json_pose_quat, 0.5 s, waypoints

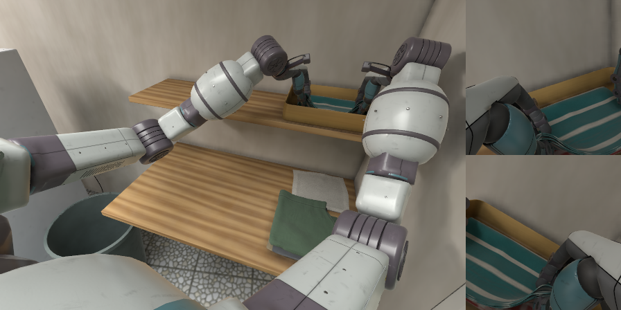R 961 -251 1220, 20 13 -97, 94 24 23, 13, tips 21 42 153, 30 75 154, 6 75 155. L 920 -63 1223, 29 -35 -89, -96 -13 -26, 11, tips 21 -42 153, 30 -74 155, 6 -74 155. Base. Camera 121 -249 1504, 70 43 -57, 53 -85 2
{"right": {"position": [0.961, -0.251, 1.220], "rotation": [0.040, 0.607, 0.785, 0.114], "gripper": 0.013, "thumb": [0.021, 0.042, 0.153], "index": [0.030, 0.075, 0.154], "middle": [0.006, 0.075, 0.155]}, "left": {"position": [0.920, -0.063, 1.223], "rotation": [0.030, 0.716, -0.658, 0.231], "gripper": 0.011, "thumb": [0.021, -0.042, 0.153], "index": [0.030, -0.074, 0.155], "middle": [0.006, -0.074, 0.155]}, "base": [0.000, 0.000, 0.000]}

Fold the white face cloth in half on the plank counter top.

{"right": {"position": [0.955, -0.252, 1.225], "rotation": [0.023, 0.610, 0.787, 0.092], "gripper": 0.027, "thumb": [0.021, 0.034, 0.153], "index": [0.030, 0.083, 0.154], "middle": [0.006, 0.083, 0.154]}, "left": {"position": [0.914, -0.065, 1.228], "rotation": [0.051, 0.722, -0.657, 0.212], "gripper": 0.021, "thumb": [0.021, -0.036, 0.153], "index": [0.030, -0.080, 0.155], "middle": [0.006, -0.080, 0.155]}}
